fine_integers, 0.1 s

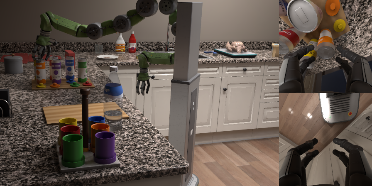R 247 -200 809, 0 0 -100, 12 99 0, 40, tips 18 -28 147, 18 28 146, -18 28 146, -18 -28 146. L 736 316 1083, 24 2 -97, -8 100 0, 60, tips 19 38 147, 18 -38 146, -18 -38 146, -18 38 146. Base. Camera -656 2092 1471, 36 -89 -26, -92 -38 3
24671,-20036,80873,1926,31328,-47,3971,1842,-2762,14663,1842,2809,14624,-1842,2810,14624,-1842,-2814,14625,73563,31561,108310,-1128,28930,209,5962,1864,3778,14656,1842,-3784,14619,-1842,-3761,14630,-1842,3775,14649,0,0,0

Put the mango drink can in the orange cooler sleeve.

24660,-20036,80875,1925,31321,-57,4016,1842,-2780,14667,1842,2841,14631,-1842,2841,14631,-1842,-2842,14631,73497,31575,106197,-1136,28920,220,5975,1864,3761,14708,1842,-3797,14615,-1842,-3766,14624,-1842,3824,14641,-6,9,1
